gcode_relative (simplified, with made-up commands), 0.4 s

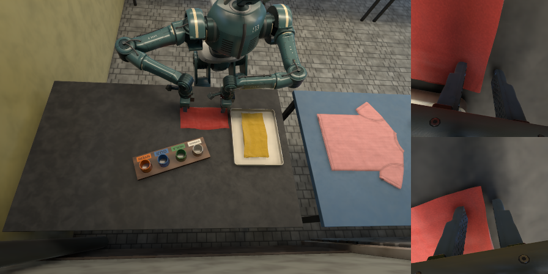R 298 -295 818, 0 -1 -100, -98 21 0, 32. L 333 -94 816, 0 0 -100, -98 17 0, 32. Base. Camera 909 -384 1796, -39 15 -91, 19 98 8

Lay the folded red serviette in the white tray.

T1 G91 G1 X0.2 Y0.4 Z-6.9
T2 G91 G1 X0.0 Y1.0 Z-7.2
